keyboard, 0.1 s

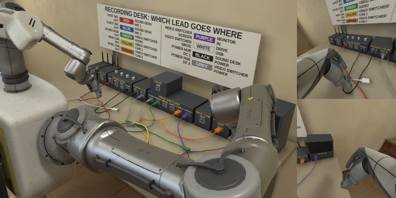R 285 518 740, -6 91 42, 99 0 12, 10, tips 17 32 122, 18 69 124, 7 47 80, -11 43 71. L -239 661 1344, 41 91 6, 15 0 -99, 13, tips 16 -30 123, 18 -72 124, 7 -47 80, -11 -44 71. Base. Camera 1609, 0 45 89, 100 0 0

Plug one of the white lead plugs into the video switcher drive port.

R> x1 L> d11 f5 e5
